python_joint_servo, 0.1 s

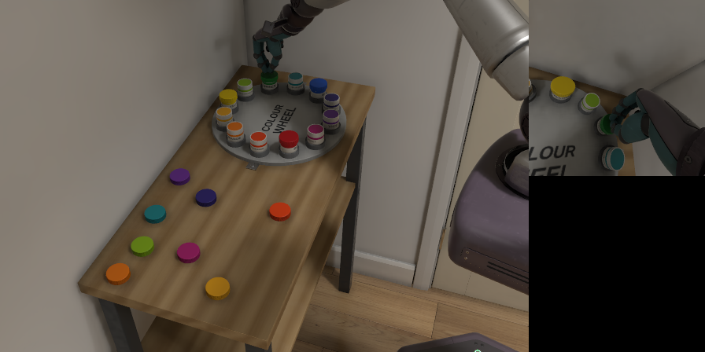R joints 29 67 11 57 1 20 -19, 736 -254 74, 0 0 -100, 98 -17 0, 0, tips 16 42 121, 23 54 124, 6 53 123, -10 40 65, -21 39 59. Torso joints 703. Base. Camera 11 785 848, 44 -60 -66, -83 -56 -4
arm.servo_j([0.511, 1.170, 0.195, 0.998, 0.022, 0.357, -0.335])
arm.gripper.move(0.000)
arm.move_thumb(0.016, 0.042, 0.121)
arm.move_index(0.023, 0.054, 0.124)
arm.move_middle(0.006, 0.053, 0.123)
arm.move_ring(-0.010, 0.040, 0.065)
arm.move_little(-0.021, 0.039, 0.059)
torso.move(0.703)
base.move(0.000, 0.000, 0.000)

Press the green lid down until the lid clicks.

arm.servo_j([0.510, 1.178, 0.195, 0.995, 0.021, 0.351, -0.336])
arm.move_thumb(0.016, 0.044, 0.121)
arm.move_index(0.023, 0.053, 0.124)
arm.move_middle(0.005, 0.053, 0.123)
arm.move_ring(-0.010, 0.040, 0.064)
arm.move_little(-0.021, 0.039, 0.058)
